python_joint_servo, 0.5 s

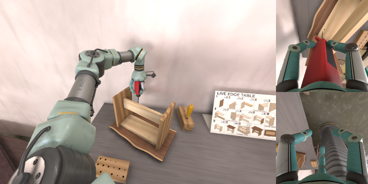R joints 111 62 -94 102 -123 128 -5, 453 -371 1218, 0 0 -100, -100 0 0, 60, tips 0 -38 147, 33 19 146, -32 19 146. L joints 114 54 -123 62 -103 104 -138, 539 509 1147, -3 -2 -100, -31 -95 3, 39, tips 0 24 145, 19 -17 145, -31 -9 146. Torso joints 497. Base. Head 45 33. Camera 89 65 1553, 59 59 -55, 71 -70 0
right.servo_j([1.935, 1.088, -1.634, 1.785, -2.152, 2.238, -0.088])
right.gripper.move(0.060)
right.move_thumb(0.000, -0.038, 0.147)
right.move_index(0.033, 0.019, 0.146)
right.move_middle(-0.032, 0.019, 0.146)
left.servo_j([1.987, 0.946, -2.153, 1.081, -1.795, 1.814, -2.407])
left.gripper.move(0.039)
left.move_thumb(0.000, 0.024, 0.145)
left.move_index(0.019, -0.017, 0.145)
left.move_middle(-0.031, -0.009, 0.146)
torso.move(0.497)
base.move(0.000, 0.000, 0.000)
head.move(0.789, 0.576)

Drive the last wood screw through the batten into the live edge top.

right.move_thumb(0.000, -0.038, 0.146)
right.move_index(0.034, 0.020, 0.147)
right.move_middle(-0.033, 0.019, 0.146)
left.servo_j([1.910, 1.012, -2.133, 1.185, -1.803, 1.710, -2.328])
left.gripper.move(0.024)
left.move_thumb(0.000, -0.008, 0.126)
left.move_index(-0.019, 0.008, 0.113)
left.move_middle(0.014, 0.012, 0.114)
